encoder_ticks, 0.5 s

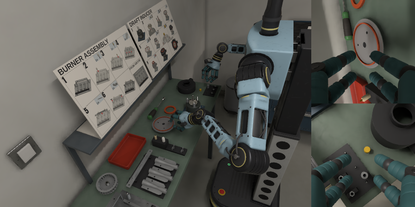R joints -28 42 13 126 62 -73 50, 365 -277 84, 30 40 -87, 80 -61 0, 32, tips 19 -24 131, 19 24 131, -19 24 131, -19 -24 131. L joints -22 56 -27 133 -13 -41 57, 410 187 93, 79 -23 -57, -55 15 -82, 20, tips 19 18 131, 19 -18 131, -19 -18 131, -19 18 131. Torso joints 782. Base. Camera 49 920 876, 42 -66 -62, -89 -44 -13
1724,2521,2198,3481,2749,1214,2620,32,19,-24,131,19,24,131,-19,24,131,-19,-24,131,1799,2681,1736,3562,1901,1585,2697,20,19,18,131,19,-18,131,-19,-18,131,-19,18,131,782,0,0,2048

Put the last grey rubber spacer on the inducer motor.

1706,2525,2220,3467,2775,1217,2577,32,19,-24,131,19,24,131,-19,24,131,-19,-24,131,1799,2680,1736,3562,1901,1585,2697,20,19,18,131,19,-18,131,-19,-18,131,-19,18,131,782,0,0,2048
